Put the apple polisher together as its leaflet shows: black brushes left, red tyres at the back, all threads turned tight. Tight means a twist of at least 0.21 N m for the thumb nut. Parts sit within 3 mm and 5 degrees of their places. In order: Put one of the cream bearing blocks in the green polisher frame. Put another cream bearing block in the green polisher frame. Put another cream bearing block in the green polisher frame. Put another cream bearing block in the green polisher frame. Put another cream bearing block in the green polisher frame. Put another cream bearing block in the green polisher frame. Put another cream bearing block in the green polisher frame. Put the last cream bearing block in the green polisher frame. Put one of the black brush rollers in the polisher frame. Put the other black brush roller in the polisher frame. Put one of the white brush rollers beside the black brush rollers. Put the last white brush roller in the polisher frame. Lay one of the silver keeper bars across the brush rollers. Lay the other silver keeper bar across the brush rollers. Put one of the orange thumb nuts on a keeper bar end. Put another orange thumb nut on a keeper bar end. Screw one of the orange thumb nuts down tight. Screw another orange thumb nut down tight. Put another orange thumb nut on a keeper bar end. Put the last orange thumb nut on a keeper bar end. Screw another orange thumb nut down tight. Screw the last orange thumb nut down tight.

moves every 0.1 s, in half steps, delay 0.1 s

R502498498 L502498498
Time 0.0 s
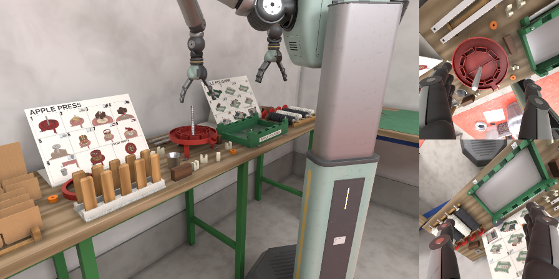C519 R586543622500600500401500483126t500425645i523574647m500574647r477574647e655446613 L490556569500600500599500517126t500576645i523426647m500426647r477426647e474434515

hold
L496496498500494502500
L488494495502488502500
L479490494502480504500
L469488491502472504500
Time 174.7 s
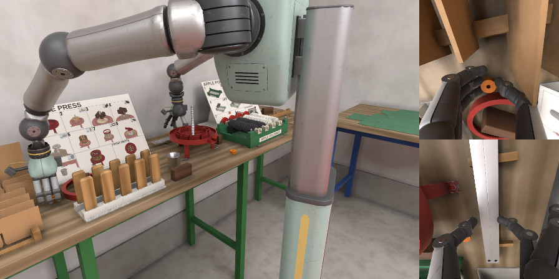C519 R463607601504600496433506574033t500472645i523602629m500523646r477602630e520496580 L372613451500600500451500587020t500519645i523487645m500482646r477484646e424501411

R507504493496504496500t500502500i500500501m500500501r500500499
R504506496498502498500m500500501r500501499
R502504496t500507499i500498502m500494498r500498502
R502502498t500502500i500500499m500503500r500501499
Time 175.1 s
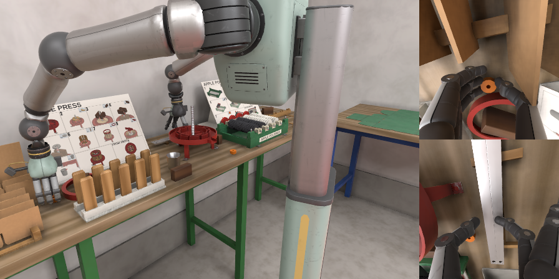C519 R464608600507599493435510575027t500474644i523602630m500519646r477602630e518497579 L372612451500600500451500587020t500519645i523487645m500482646r477484646e424501411

Rm500505501
Ri500503497
Ri500502498r500501499
Rm500504501
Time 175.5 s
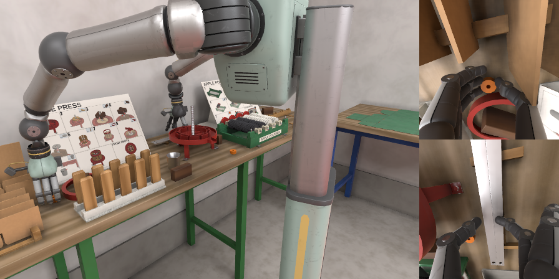C519 R464608600507599492435510575026t500476644i523598633m500520646r477602629e518498579 L372612451500600500451500587020t500519645i523487645m500482646r477484646e424501411

Rm500504501
Rm500505501
R502500498i500503498
R502502498m500505501
R500504498i500504496
R500504500i500503497m500505502
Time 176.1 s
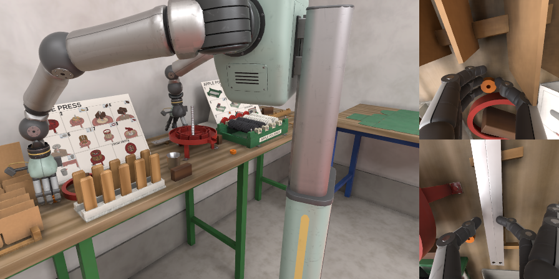C519 R464608600507599493435510575026t500476644i523600632m500520646r477602629e518498579 L372612450500600500451500587020t500519645i523487645m500482646r477484646e424501411

R498504504m500506502
R493502507
R491502511m500508503
R491502511m500509503
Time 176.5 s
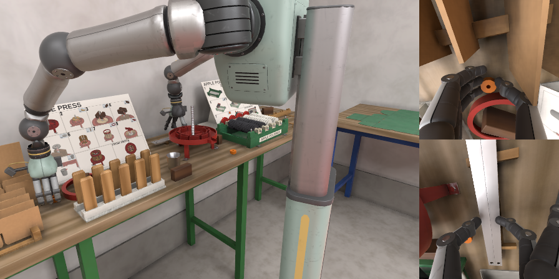C519 R463608601507599492435510575025t500476644i523602629m500519645r477602629e516499578 L372613450500600500451500587020t500519645i523487645m500482646r477484646e424501411

R493502511
R493500509m500499500
R495498508m500496499
R496496504
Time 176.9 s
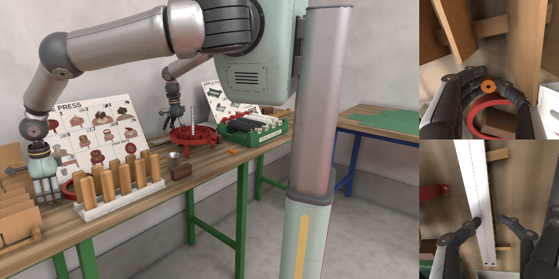C519 R460609604507599492435511575032t500476644i523602629m500526648r477602629e512501575 L372613451500600500451500587019t500519645i523487645m500482646r477484646e424501411

Rm500497499
hold
hold
R504490496500494500500e496492496
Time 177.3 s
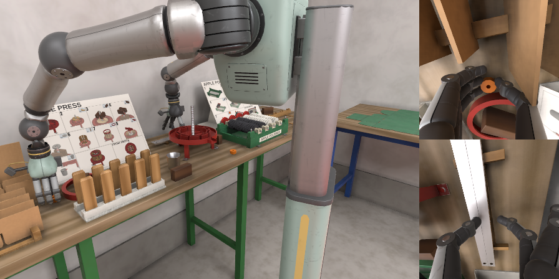C519 R460609605507599492435511575029t500476644i523602629m500522647r477602629e510501573 L372613451500600500451500587020t500519645i523487645m500482646r477484646e424501411

R507484495500486500500t500498501m500502500
R511476493502468500500t500494501m500506500
R515472494502450502500t500492501m500507500
R519472492500430502500t500494500m500506500e521482514
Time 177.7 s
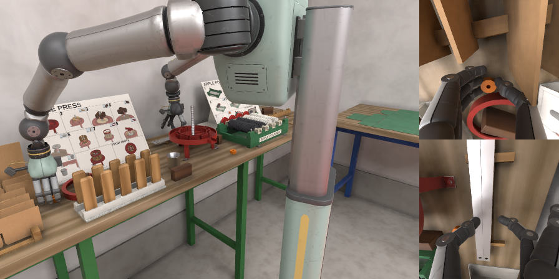C519 R461606604508600495423510563035t500473645i523602629m500526647r477602629e512497575 L372613451500600500451500587019t500519645i523487645m500482646r477484646e424501411

R523474492500416502500
R523476490500410502500e531482515
R523474492500406502500
R519474496500406504500e529482515
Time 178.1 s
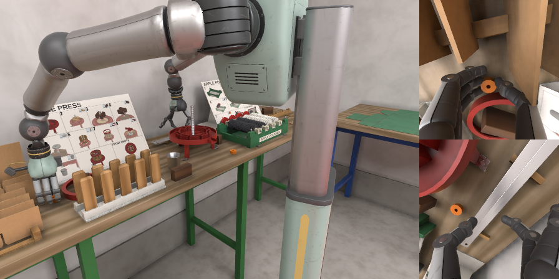C519 R466600603508600501400508497044t500469645i523602629m500530647r477602629e521490581 L372613451500600500451500587020t500519645i523487645m500482646r477484646e424501411

R512474501498406504500e521484512
R505478507498408502500e509490507
R499476512498406502500e504488504
R492474515498408502500e500492502 Lt500489496i500501500r500507497
